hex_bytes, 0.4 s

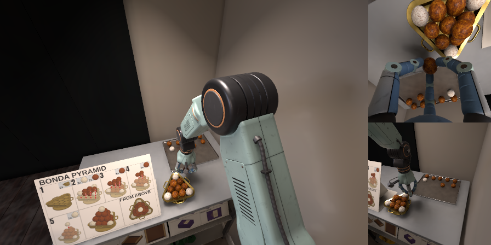R 11 633 449, 0 100 2, -84 -1 54, 28, tips 0 -22 146, 19 11 146, -20 12 146. Base. Camera 739, 0 59 81, 100 0 0

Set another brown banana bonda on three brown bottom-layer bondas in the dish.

B9B6ED7EF8108139E6E818008008008008008007EC807813800800800
